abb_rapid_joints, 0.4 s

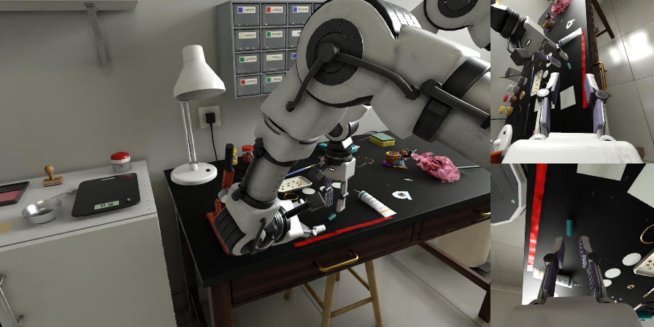R joints 132 -9 101 9 -31 -81, 556 -201 44, 0 -3 -100, 98 -17 0, 24. L joints 120 -10 94 82 -77 159, 537 -18 103, -17 -92 -35, -63 37 -68, 40. Torso joints 530. Camera 310 498 467, 57 -73 -39, -80 -60 -4
T_ROB_R: MoveAbsJ [132.1,-8.9,101.5,8.6,-30.6,-80.9], vmax, fine, tool0;
T_ROB_R: g_MoveTo 24.1;
T_ROB_L: MoveAbsJ [120.0,-9.9,94.2,81.8,-76.6,159.2], vmax, fine, tool0;
T_ROB_L: g_MoveTo 40.1;
Set_torso [529.7];

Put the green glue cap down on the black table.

T_ROB_R: MoveAbsJ [138.9,-8.7,101.1,8.1,-37.9,-80.7], vmax, fine, tool0;
T_ROB_R: g_MoveTo 60.1;
T_ROB_L: MoveAbsJ [120.0,-9.9,94.1,81.8,-76.6,159.3], vmax, fine, tool0;
